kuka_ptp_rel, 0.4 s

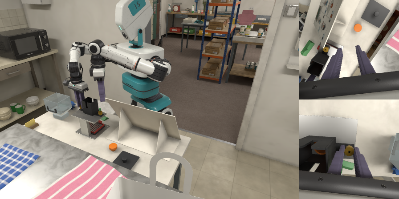R joints 102 14 -101 80 -77 84 -133, 494 -32 155, 0 0 -100, 31 -95 0, 25. L joints 111 42 -84 89 -74 110 -161, 469 229 317, 0 0 -100, 53 85 0, 36. Torso joints 317. Base. Camera 889 1083 810, -57 -66 -48, -76 66 0

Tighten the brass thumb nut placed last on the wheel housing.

R: PTP_REL {A1 1.84, A2 -0.29, A3 -2.70, A4 0.22, A5 2.14, A6 -1.95, A7 47.97}
R: GRIP(18.1)
L: PTP_REL {A1 -0.02, A2 0.02, A3 -0.01, A4 0.06, A5 -0.01, A6 -0.03, A7 0.03}
